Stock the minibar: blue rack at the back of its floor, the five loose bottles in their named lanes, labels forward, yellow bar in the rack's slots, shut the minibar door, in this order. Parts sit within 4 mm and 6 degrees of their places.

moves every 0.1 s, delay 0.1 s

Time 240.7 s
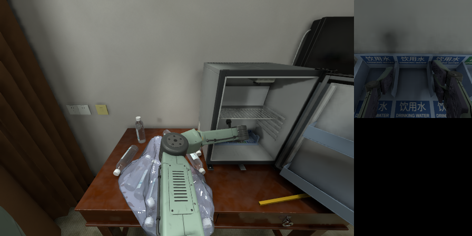C529 R579628426500561579600500500066e499579336

hold
hold
hold
hold
R500499495
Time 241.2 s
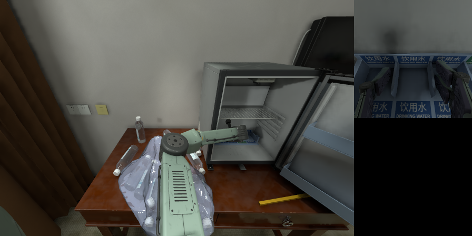C529 R578629426500562578600500500078e499579336

R500497487
R500494475
R501492463500500500490
R500490452e484485495
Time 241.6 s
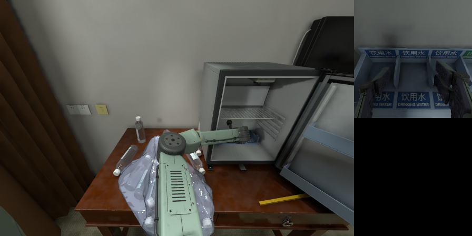C529 R578627418500562579600500500078e495577335

R499488446498499499500
R495485442495498499500
R490484440493496498500
R484485441492495498500
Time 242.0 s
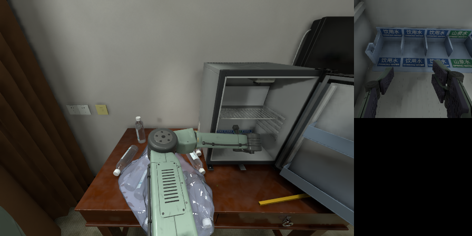C529 R577621393500565576600498502068e487571332

R477487442490495498500e478487490
R468488446489495498500e469487486
R460488453489494498500
R450489462489493498500
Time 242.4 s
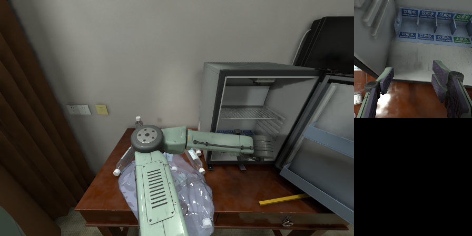C529 R568616372498573568600495508068e478567328

R444489472489493498500
R441489487489492497500
R440489501489491497500e453506466
R443491519489491497500e465506471
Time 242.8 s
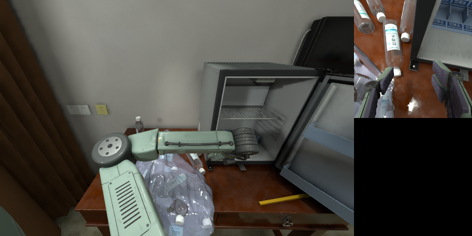C529 R541610360495584554598492521068e453568313

R449492534489491496500e476509480
R458497545490491496500e490509493
R463501553492491496500e501508503
R470506556493492496500e509508511
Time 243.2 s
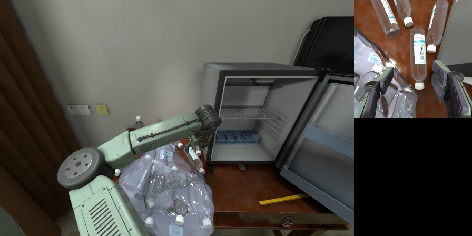C529 R520608376494592540593491535068e447572309

R474509559495492496500e515506516
R475512560496493497500
R475515559496493497500
R475517557496493496500
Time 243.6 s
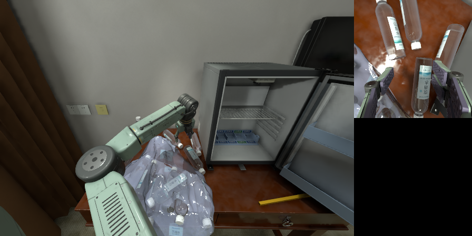C529 R508612401496595530588489546068e456576317

R473519557497493496500
R475523550498494497500
R477525544498494498500
R483522532499495498500
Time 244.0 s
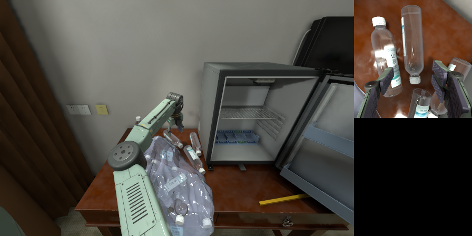C529 R498620422500597523583487554068e467579325

R491516519500497499500
R496508509
hold
R500500501
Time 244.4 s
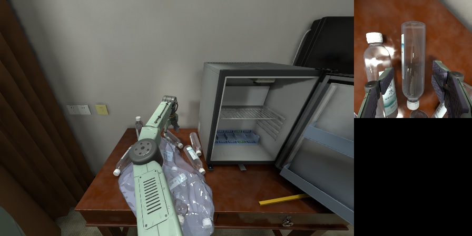C529 R493627431501598521580487559068e477582330

hold
R500501500500500500496
R500506501
R500512503
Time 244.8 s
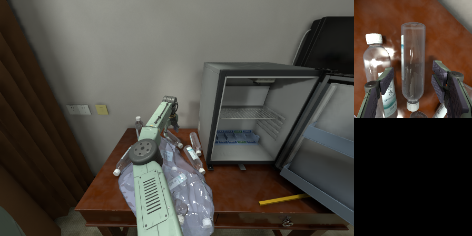C529 R493627431500598522580487559066e477582330

R501520504e504506503
R500526505e504509502
R500524505500499500500e505511501
R500519504e506507503
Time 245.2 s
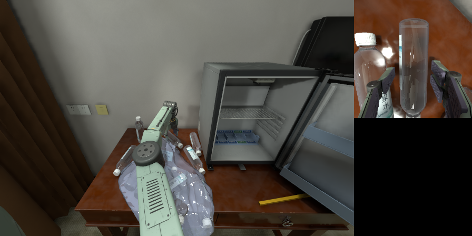C529 R493637433500598521580487559064e479585331

R500512502e503505502
R500507501
R500503501
hold
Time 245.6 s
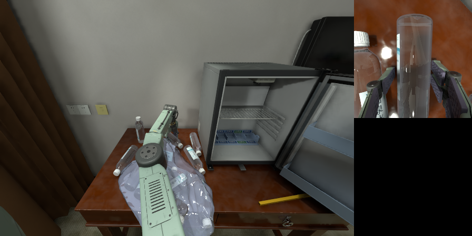C529 R493642434500598521579487559064e481588332

hold
R500499500500500500482
hold
hold
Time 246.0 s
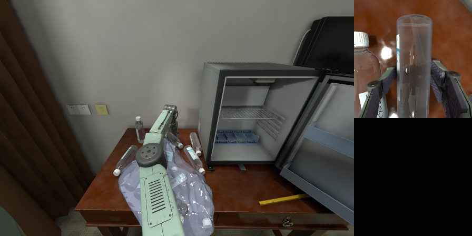C529 R493641434500598522579487559057e481588332

hold
hold
hold
R500500500500500500492
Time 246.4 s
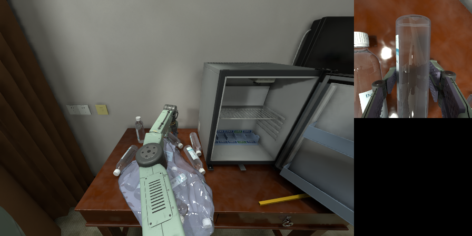C529 R493641434500598522579487559053e481588332

R500496499
R500491499
R500478498
R500467497
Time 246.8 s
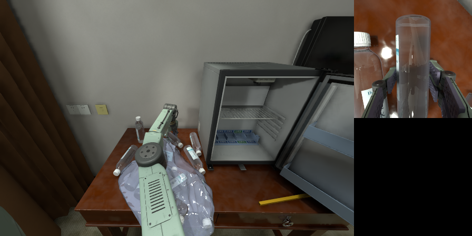C529 R493639434500598521579487559053e480587331

R500466496
R500474497
R500486498
hold
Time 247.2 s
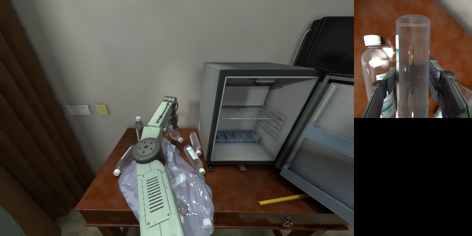C529 R493627433500598522579487559053e480581331

hold
R500499500
R500498499
R502492494499499499500
R504485486498497497500
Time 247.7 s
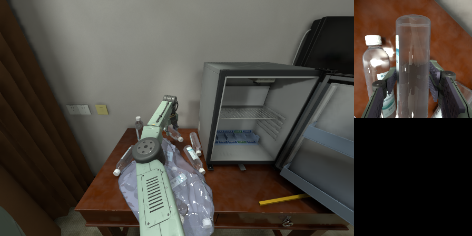C529 R493626432500598521579487559053e479581331

R508473473496494494500e476490488
R511464460494492491500e468487483
R514458452493490490500e467487480
R517457448493489490500e469490480
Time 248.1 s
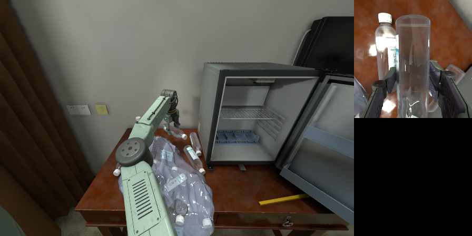C529 R498612416510598515569482570053e466576324

R520459448493489489500e473492481
R521460447493488489500e475493480
R524461448493486489500e477491479
R527463449494485488500e477484476
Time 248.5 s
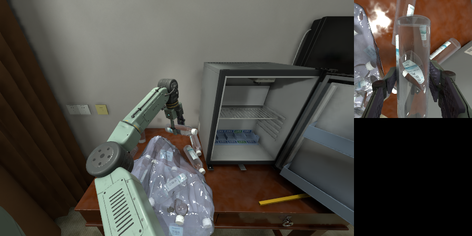C529 R506596396521597510554480581053e456573317

R532466449495484487500e479486477
R536467449495482486500e482492480
R541471453496481486500e485496483
R545475456497480486500e489495486
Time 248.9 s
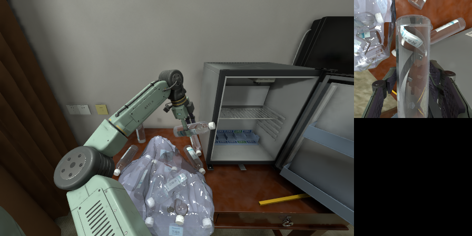C529 R520582374536593512527477594053e447568307

R552479458497478486500e494497492
R555483463498477486500
R560488468500476485500
R563493472501476485500e507480500
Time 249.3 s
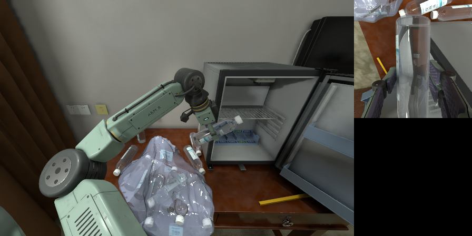C529 R546574355548583527484478596053e444565303

R563499477502477485500e513472502
R563505480504477485500e521473509
R561512485506478484500e530487523
R556517490507481484500e538504536
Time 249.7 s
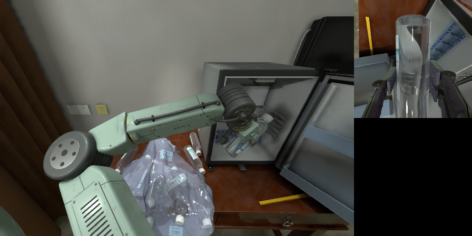C529 R570576347551572547452479585053e450555305

R553524494509483483500e546514542
R548529498511484482500e549513538
R543535503513487481500
R538538509514491481500
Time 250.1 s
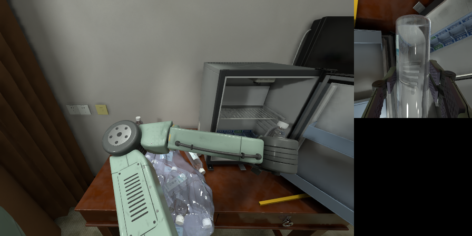C529 R591588346552550569427484566053e469558321

R528538520513497481500e524549523
R518536531511504482500e498556509
R506530542508511486500e469548494
R495521550504517490500e454534481
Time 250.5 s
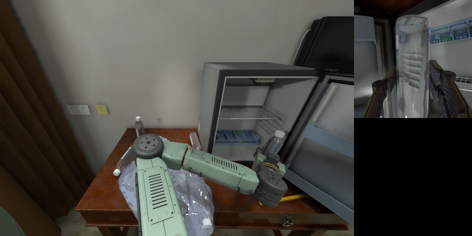C529 R602605356561522576423493564053e479577330

R488511552500519495500
R486507551498519498500
R490503540498514499500
R495502526498509499500
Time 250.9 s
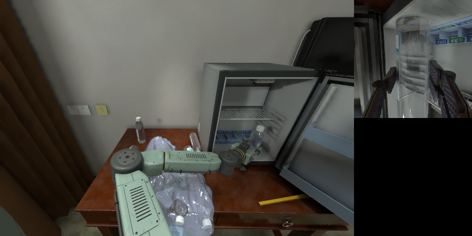C529 R598610379582517555444499583053e462586322

R499501514
hold
hold
hold
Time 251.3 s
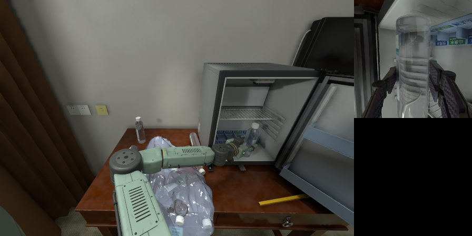C529 R598611383583518552447500585053e462586322

R500502502
R500506503
R500510504
R500512505
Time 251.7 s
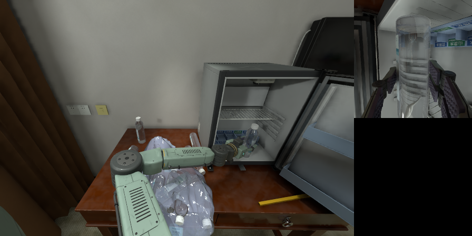C529 R598613384583518552447500585053e462587323

R500509503
R500505501
hold
R499501500500500500515
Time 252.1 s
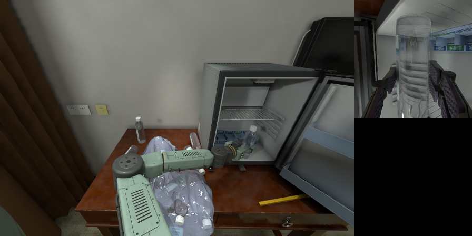C529 R598616385584517552447500585053e463592323

hold
R500501500
hold
hold
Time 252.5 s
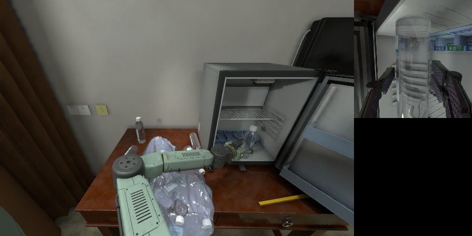C529 R598616385584517552447500585068e463592323

hold
R500500500499499500500
R500500500498495503500
R501500499496489505500
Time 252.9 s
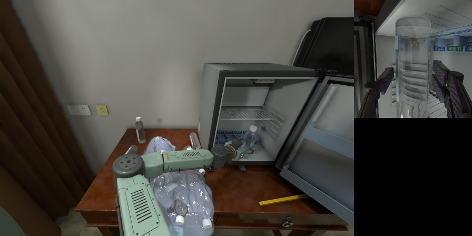C529 R598617385582518554445501584068e463592323

R502499499494482507500e522462511
R501500499493475507500e532459514
R501500499495472506500
R501500499496470504500
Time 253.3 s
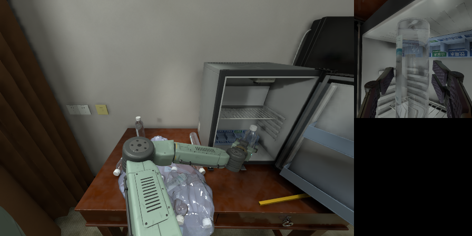C529 R598616385561530573423501564068e471577327

R502501499498469501500e554499518
R502501499501470500500
R502501499504470500500
R502501499506470499500e563514509
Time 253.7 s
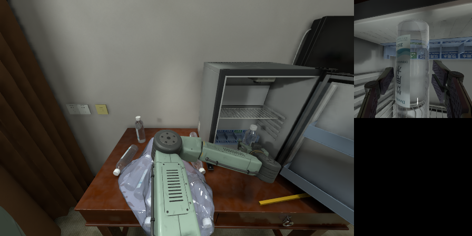C529 R599615384523532592403500525068e493575334

R503502499508470500500
R503502499509472501500e563514499
R502502499507477501500
R501501499506483500478
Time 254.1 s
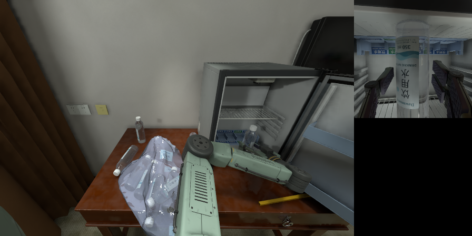C529 R599617384483521596402500482068e520582336

R500501500503491500500
hold
hold
hold
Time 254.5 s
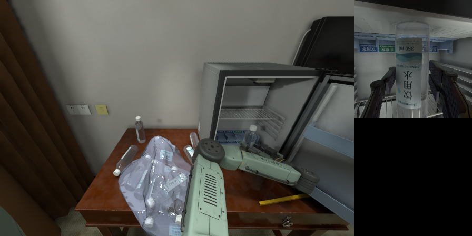C529 R600617384471518594404500471054e530585335

hold
hold
R500500500500500500492
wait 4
R500497502500501500500
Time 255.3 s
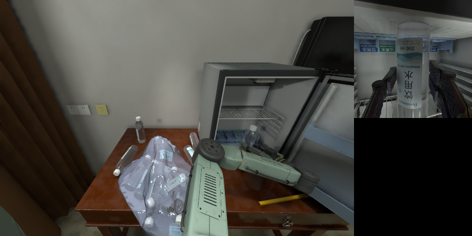C529 R600617384472518594404500471053e530585335

R499494504500503500500
R496493507501511500500e473488504
R492494510501520500500e453484505
R489496513500525500500e442481502
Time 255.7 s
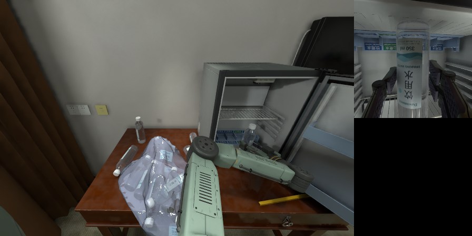C529 R598615387488517598401500488053e519581336

R489497516500527500500e436484498
R491498524500525500500e442487494
R493499531500520500500e453489492
R495500534500515500500e468494493
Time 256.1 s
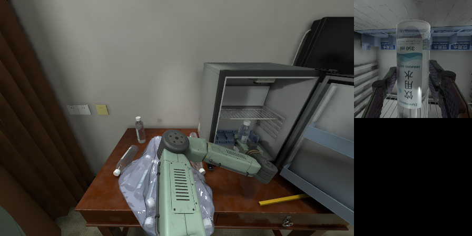C529 R594615397523518596403500523053e495575334

R497498534501510500500e482498496
R499498533501505500500e494502499
R499499532e502503501
R500499531e506504502
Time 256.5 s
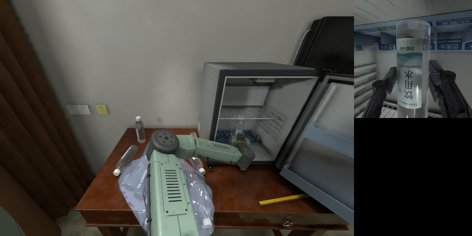C529 R593615412532518593405499533053e491575334

R500498530500500499500e506504502
R500499526e507504502
R500500519e507504502
R500501512e503504501
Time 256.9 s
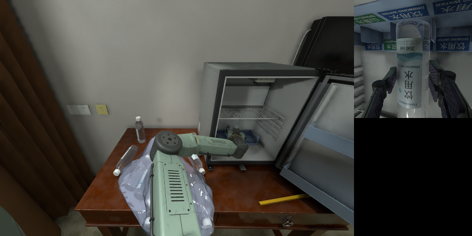C529 R594615422532518593406500533053e493576334

R499501506e502503501
R499500502e500501500
R500500501501500500510
R500500500500500500508
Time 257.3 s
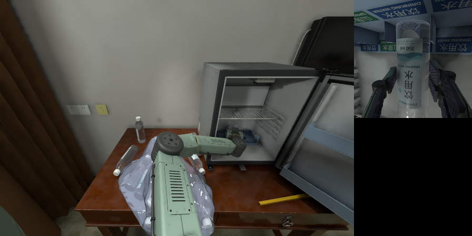C529 R593616424532518593405500533053e494578335

R500501500500500500500
R500501500
hold
hold
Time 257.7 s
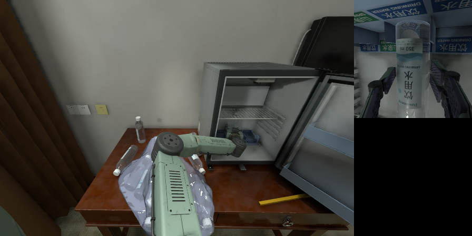C529 R593616425532517593406500533061e494578335

R498500494
R496500487500500500507
R492498476499500500500e487491496
R489497464497499500500e482487494
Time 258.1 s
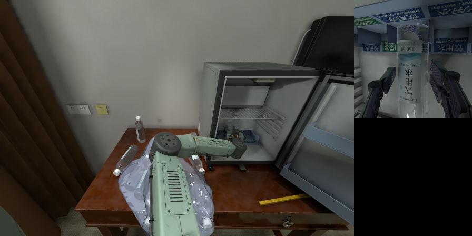C529 R592616419532518593406500533066e490576334

R485495453493498499500e477482491
R483492444489497498500e477478489
R482490441485496498500e478474487
R481490437482496498500e480472485
